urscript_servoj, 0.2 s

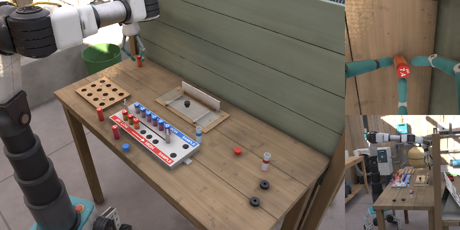R joints 85 28 -103 61 -96 70 -85, 686 -171 50, 14 -8 -99, 50 -86 14, 35, tips 0 -24 200, 21 12 199, -21 12 199. Torso joints 448. Base. Camera -569 -773 814, 73 25 -64, 30 -95 -4
servoj([1.4767, 0.4926, -1.7908, 1.0597, -1.6727, 1.2210, -1.4828])
rq_move(203)
set_thumb([0.000, -0.024, 0.200])
set_index([0.021, 0.012, 0.199])
set_middle([-0.021, 0.012, 0.199])
set_torso([0.448])
set_base([0.000, 0.000, 0.0000])

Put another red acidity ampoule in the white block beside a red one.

servoj([1.4719, 0.4906, -1.7911, 1.0552, -1.6728, 1.2183, -1.4839])
rq_move(204)
set_base([0.000, 0.000, 0.0001])
